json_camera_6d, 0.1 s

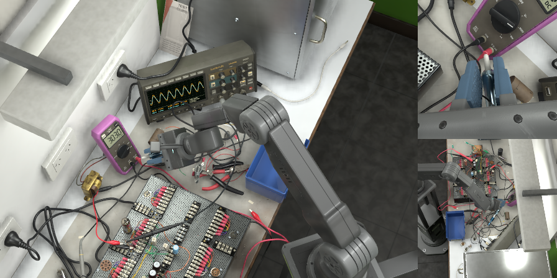R -143 42 1663, -79 21 57, -27 -96 -1, 18. Camera 1557, 0 -46 -89
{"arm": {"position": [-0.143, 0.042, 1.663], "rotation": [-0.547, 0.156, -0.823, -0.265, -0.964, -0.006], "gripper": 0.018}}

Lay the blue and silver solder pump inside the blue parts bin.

{"arm": {"position": [-0.159, 0.042, 1.652], "rotation": [-0.514, 0.113, -0.851, -0.226, -0.974, 0.007], "gripper": 0.000}}
